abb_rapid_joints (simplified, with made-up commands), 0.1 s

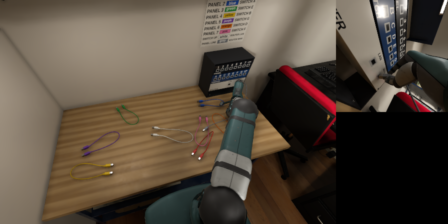R joints 40 80 63 -73 -11, 694 -515 906, 66 -70 -28, 33 -7 94, 1, tips 15 35 124, 16 57 126, 7 45 63. Torso joints 613. Base. Head -15 49. Camera 15 153 1562, 64 -17 -75, -26 -97 0
MoveAbsJ [39.7,79.5,63.2,-72.7,-11.0], v10, fine, tool0;
g_MoveTo 0.6;
Set_thumb [14.6,35.4,124.0];
Set_index [15.9,57.3,125.6];
Set_middle [6.6,44.9,62.7];
Set_torso [612.6];
Set_base [0.0,0.0,0.0];
Set_head [-14.8,48.7];

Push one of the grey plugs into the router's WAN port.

MoveAbsJ [39.5,79.8,62.6,-72.9,-10.9], v30, fine, tool0;
g_MoveTo 0.0;
Set_thumb [16.6,48.5,119.9];
Set_index [17.8,45.0,121.1];
Set_middle [6.6,44.8,63.0];
Set_base [0.1,0.0,0.0];
